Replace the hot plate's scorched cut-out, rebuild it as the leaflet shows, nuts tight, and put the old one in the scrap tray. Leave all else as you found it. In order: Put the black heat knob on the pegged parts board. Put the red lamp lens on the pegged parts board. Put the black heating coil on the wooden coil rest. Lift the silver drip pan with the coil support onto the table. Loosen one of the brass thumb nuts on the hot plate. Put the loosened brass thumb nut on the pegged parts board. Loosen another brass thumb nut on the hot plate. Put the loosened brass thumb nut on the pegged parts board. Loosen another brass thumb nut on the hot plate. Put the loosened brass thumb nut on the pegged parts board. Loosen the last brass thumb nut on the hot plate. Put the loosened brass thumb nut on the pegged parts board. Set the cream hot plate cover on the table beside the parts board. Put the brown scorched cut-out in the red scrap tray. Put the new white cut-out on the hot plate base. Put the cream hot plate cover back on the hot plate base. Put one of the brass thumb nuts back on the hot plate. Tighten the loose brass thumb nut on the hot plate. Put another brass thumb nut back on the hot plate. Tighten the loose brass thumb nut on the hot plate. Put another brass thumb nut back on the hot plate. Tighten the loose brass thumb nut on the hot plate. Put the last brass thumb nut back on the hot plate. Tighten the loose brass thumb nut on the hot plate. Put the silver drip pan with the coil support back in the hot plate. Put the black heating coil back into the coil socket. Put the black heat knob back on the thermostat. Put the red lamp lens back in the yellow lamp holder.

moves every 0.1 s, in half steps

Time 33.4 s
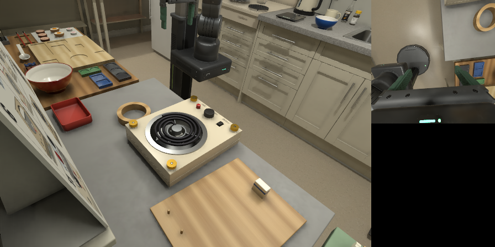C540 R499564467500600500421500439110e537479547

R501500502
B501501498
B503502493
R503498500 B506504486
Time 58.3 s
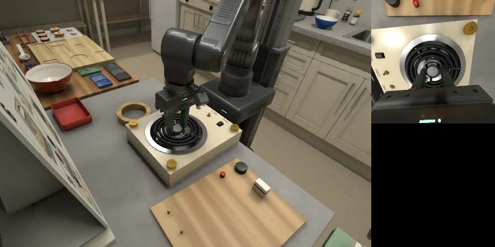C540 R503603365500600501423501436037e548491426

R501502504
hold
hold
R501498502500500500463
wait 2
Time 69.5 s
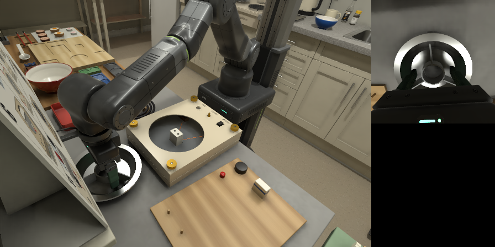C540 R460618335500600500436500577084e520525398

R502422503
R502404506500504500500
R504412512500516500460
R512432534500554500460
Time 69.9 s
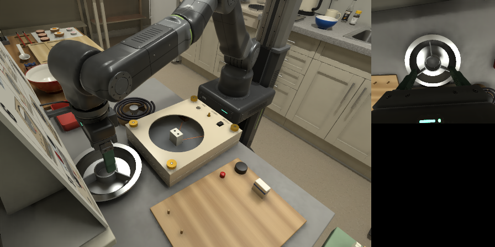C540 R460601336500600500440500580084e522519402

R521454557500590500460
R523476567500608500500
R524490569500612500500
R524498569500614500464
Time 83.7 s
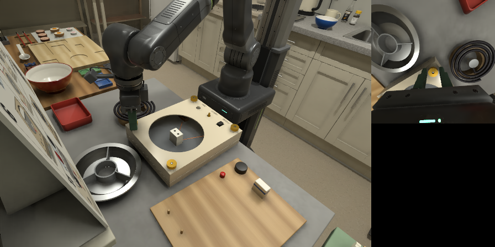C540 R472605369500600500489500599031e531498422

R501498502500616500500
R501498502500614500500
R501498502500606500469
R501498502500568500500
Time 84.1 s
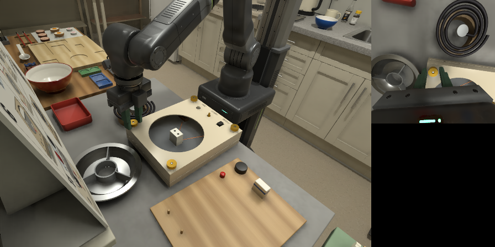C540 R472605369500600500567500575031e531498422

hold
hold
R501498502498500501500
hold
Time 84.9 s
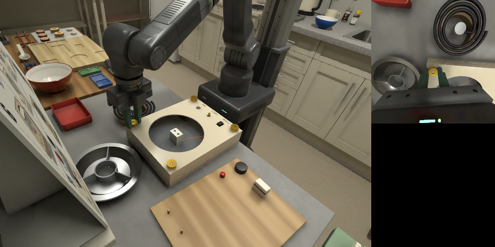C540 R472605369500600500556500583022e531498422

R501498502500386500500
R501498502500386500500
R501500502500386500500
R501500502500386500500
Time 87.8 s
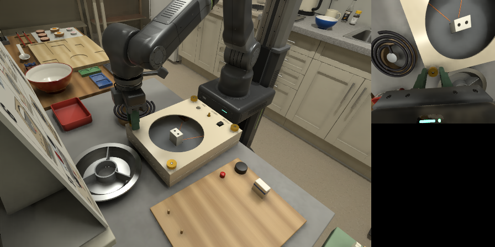C540 R472605369500600500547500412031e531498422

R500498503500614500500
R501498502500616500500
R501498502500616500500
R501498502500614500500
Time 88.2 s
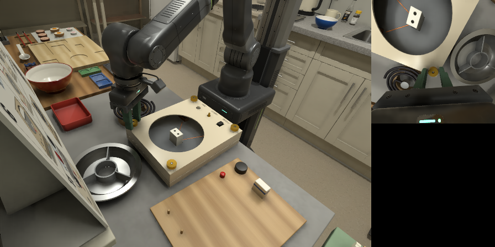C540 R472605369500600500455500411031e531498422

R501500502500614500500
R501500502500616500500
R501498502500616500500
R501498502500614500500
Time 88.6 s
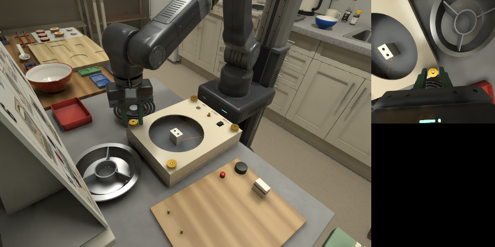C540 R472605369500600500403500476031e531498422

R501498502500614500500
R501498502500614500500
R501498502500614500500
R501498502500616500500
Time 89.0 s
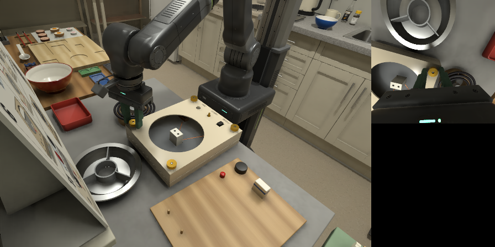C540 R472605369500600500412500548031e531498422

R501498502500616500500
R501498502500614500500
R501498502500614500500
R501500502500616500500
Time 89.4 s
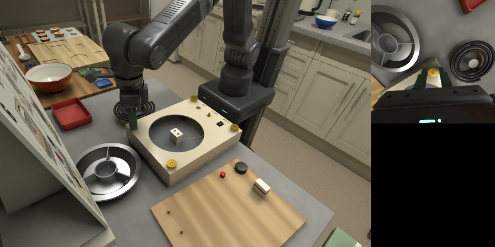C540 R472605369500600500489500599031e531498422

R501500502500616500500
R501498502498614501500
R501498502498606501469
R501498502500568500500
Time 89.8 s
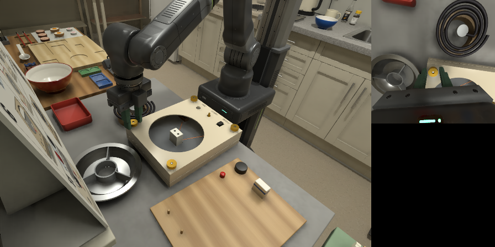C540 R472605369500600500559500580031e531498422

hold
hold
R501498502500492500500
R501498502500454500500
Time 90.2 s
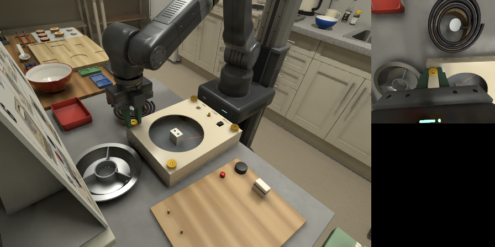C540 R472605369500600500573500568022e531498422

R501498502500412500500
R501498502500390500500
R501498502500386500500
R501498502500388500500
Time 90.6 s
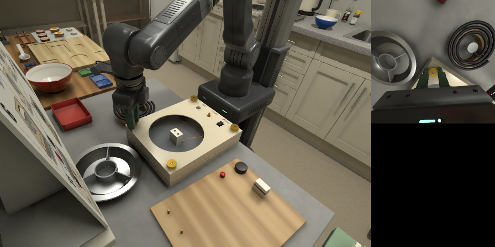C540 R472605369500600500508500600022e531498422

R501498502500388500500
R501498502500388500500
R501498502500386500500
R501500502500386500500
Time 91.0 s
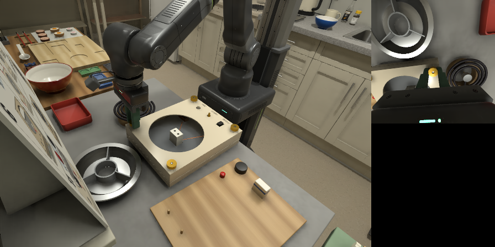C540 R472605369500600500439500580022e531498422

R501500502500388500500
R501500502500388500500
R501500502500386500500
R501500502500386500500
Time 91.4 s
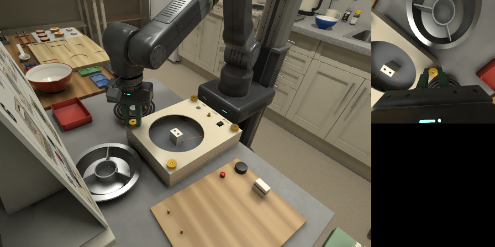C540 R472605369500600500400500497022e531498423

R501500502500388500500
R501500502500388500500
R501500502500388500500
R501500502501386502500
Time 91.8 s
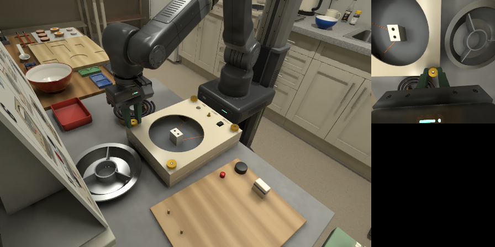C540 R472604369500600500428500431022e531498422

R501500502501386502500
R501500502500388500500
R501500502500388500500
R501500502500386500500
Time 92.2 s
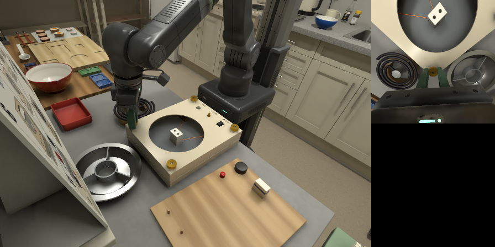C540 R472604369500600500514500401022e531498422

R501500502500394500500
R501496502500434500500
R501492502500476500500
hold
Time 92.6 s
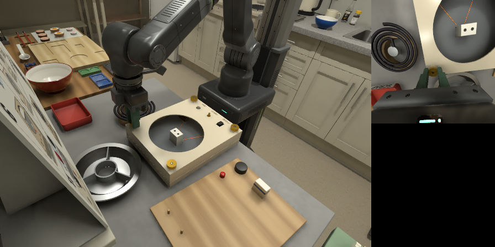C540 R472604369500600500560500420022e531498423

hold
hold
R507474493500516500500
R517454478500538500500
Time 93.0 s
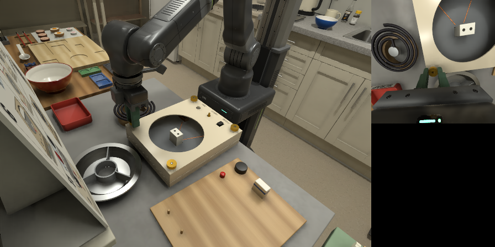C540 R472602368500600500557500418022e532498423

R532464458498568501500
R541488444500594500500
R545498439500606500500
R545498436500608500500
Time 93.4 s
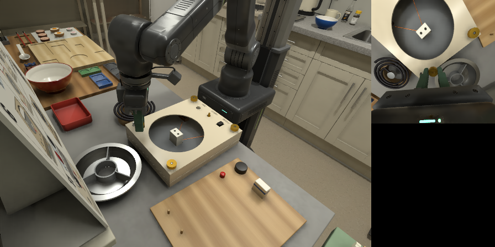C540 R479598359500600500507500400022e536498419

R546498438500608500500
R545500439499608498500
R544498437497608500500
R545498439498608501500
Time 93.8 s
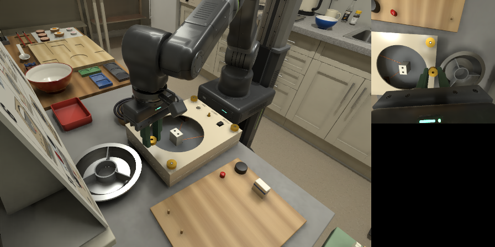C540 R490597343500600500426500433022e540502412

R545498439500608500500
R545498439499608498500
R545500439499608498500
R545500439500608500500
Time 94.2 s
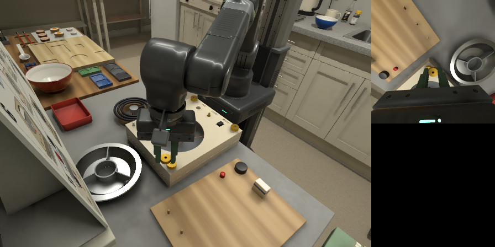C540 R498597331500600500400500496022e544507404

R545506439500608500500
R542518441498602501500
R530542456497578500500
R517564476497548500500
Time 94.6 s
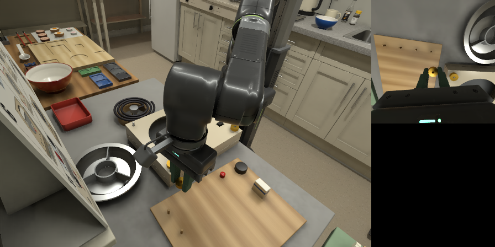C540 R508602317500600500429499570022e547514396

R507578493499522498500
R503578500
R501550502
R500520503498500501515
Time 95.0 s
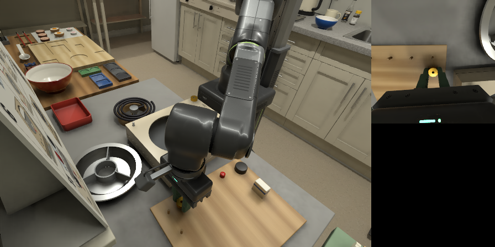C540 R509617315500600500436500577022e546520391

R500502503498500501509
hold
hold
hold
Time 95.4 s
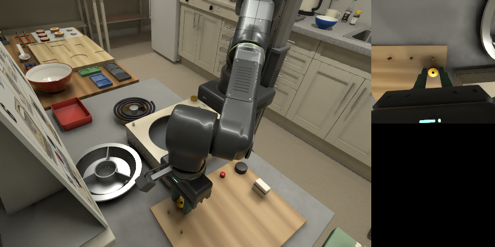C540 R509618315500600500436500577031e546520391

hold
hold
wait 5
R500460503
R499424506
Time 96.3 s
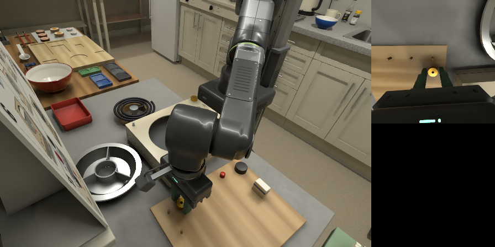C540 R509616315500600500436500577031e546519392

R499406506500508500500
R497414510500522500500
R492434520500556500500
R489458533500590500500
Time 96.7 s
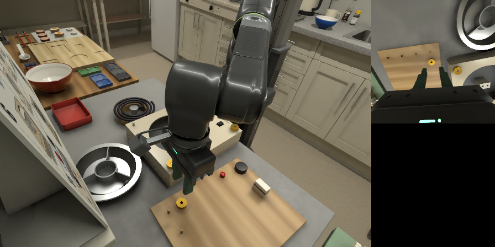C540 R508598317500600500453500588031e547512398

R487476536500606500500
R487488536500610500500
R487494536500612500500
R485496538500612500500
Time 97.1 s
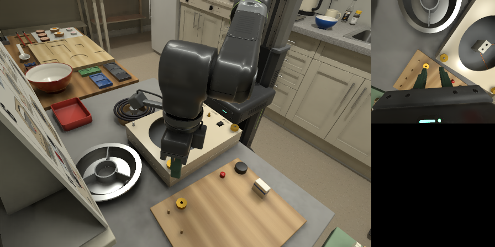C540 R505595325500600500532500595031e546507403

R486500539500610500500
R487504536500606500500
R489518530500592500500
R493530525500572500500
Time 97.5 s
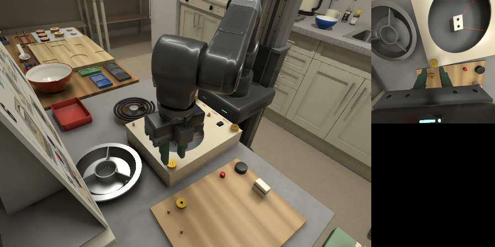C540 R502596331500600500585500553031e545504407

R496522515500540500500
R499506508498514501500
hold
hold
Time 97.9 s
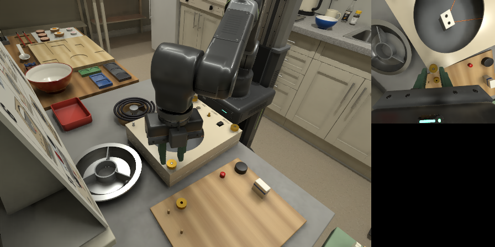C540 R501600334499600500596501529031e545504407

hold
hold
hold
R501516502
R501532502
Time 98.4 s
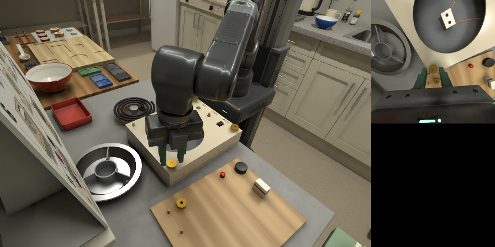C540 R502602333499600500596501529031e545504407

R501528502
R500512503
hold
hold
R501498502499500498469
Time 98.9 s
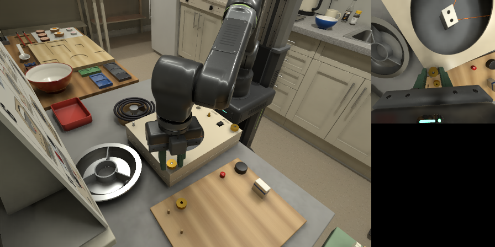C540 R502605333499600500596501530031e544506405

hold
hold
hold
hold
hold
